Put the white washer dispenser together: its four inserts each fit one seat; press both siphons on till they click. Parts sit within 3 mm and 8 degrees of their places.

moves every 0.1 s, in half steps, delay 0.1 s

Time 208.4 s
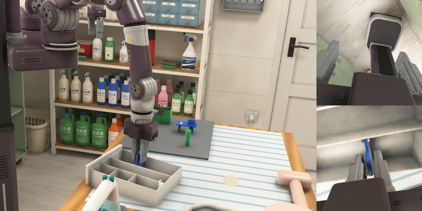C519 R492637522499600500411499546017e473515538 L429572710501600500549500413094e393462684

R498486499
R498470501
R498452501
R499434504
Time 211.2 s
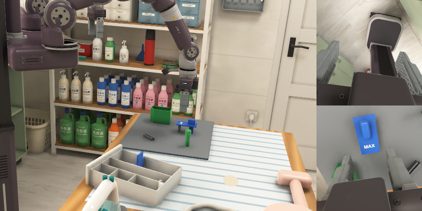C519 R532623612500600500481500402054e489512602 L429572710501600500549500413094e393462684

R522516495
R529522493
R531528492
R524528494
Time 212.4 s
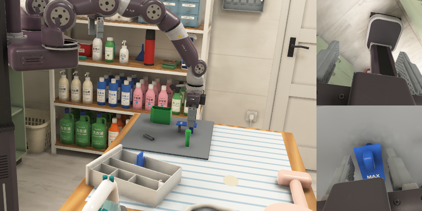C519 R541637610500600500480500402054e494529600 L429572710501600500549500413094e393462684

hold
R496498499500500500460
R498498499500500500460
R498498499500500500463
hold
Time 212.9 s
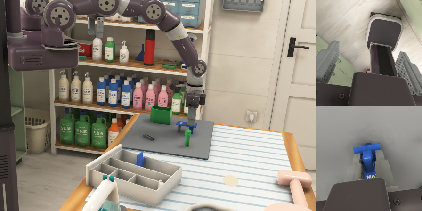C519 R540637610500600500480500402014e494529600 L429572710501600500549500413094e393462684

hold
hold
R498488499
R498470499
R498446501
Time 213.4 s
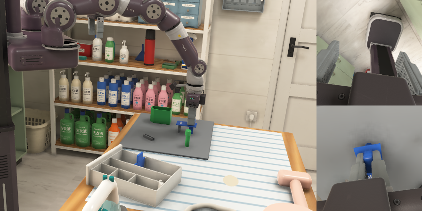C519 R540636610500600500480500402013e494529600 L429572710501600500549500413094e393462684

R498424501
R497414497
R495414488
R490430466499502502500
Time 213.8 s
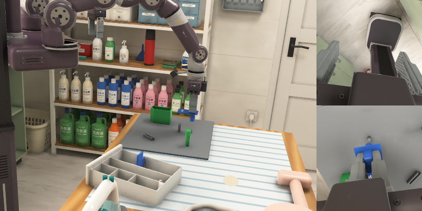C519 R540622610501600500480501402013e491516600 L429572710501600500549500413094e393462684

R482456435499504502500
R473476404500508500500
R467492382498510499500
R462498374498510501500
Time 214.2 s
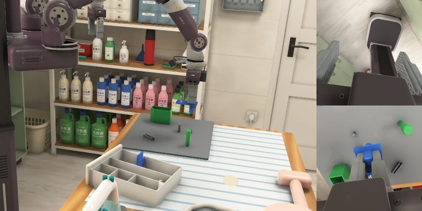C519 R537611597500600501477501403013e488504591 L429572711501600500549500413094e393462684

R463500373498510501500
R463500373498508499500
R461500370498508499500
R461498370498510501500
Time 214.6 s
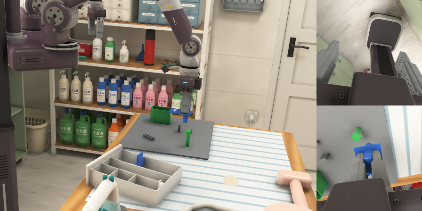C519 R529611569501600501471501404013e485501575 L429572710501600500549500413094e393462684

R463500373498510501500
R461500372498510499500
R461500372498510499500
R463500373498510501500
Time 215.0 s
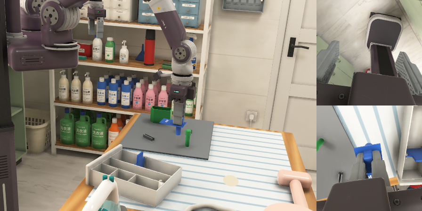C519 R521612540500600501464501407013e480501557 L429572710501600500549500413094e393462684

R463500371498510499500
R464500377498508499500
R464500383498508499500
R471508406496508499500
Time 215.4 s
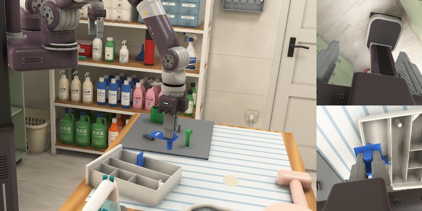C519 R513612512500600501457501410013e474506542 L429572710501600500549500413094e393462684

R479522439
R487532470498502501500
R495534488
R499524498
